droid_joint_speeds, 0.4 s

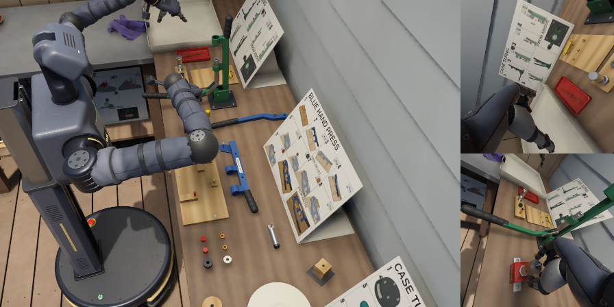R joints 103 16 -94 112 73 -60 51, 433 101 112, 0 -1 -100, 61 79 -1, 22, tips 14 21 124, 15 73 125, 6 43 73, -10 41 62, -22 39 56. L joints -38 88 59 100 75 -71 -16, 490 573 193, 12 43 -89, -96 26 0, 70, tips 15 12 123, 16 -102 125, 6 -43 75, -10 -40 66, -22 -39 59. Torso joints 611. Base. Camera 217 -1043 1172, 21 62 -75, 95 -31 1

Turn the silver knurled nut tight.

[-0.26, 0.03, 0.22, -0.49, 1.19, 0.09, -2.45, 0.77, 0.000, 0.000, 0.000, 0.000, 0.000, 0.000, 0.000, 0.000, 0.000, 0.000, -0.001, 0.006, -0.001, 0.000, 0.004, 0.01, 0.01, 0.01, -0.01, 0.01, -0.01, 0.00, 0.27, 0.000, 0.000, 0.000, 0.000, 0.000, 0.000, 0.000, 0.000, 0.000, 0.000, 0.000, 0.000, 0.000, 0.000, 0.000, -0.007, 0.000, 0.000, 0.000]
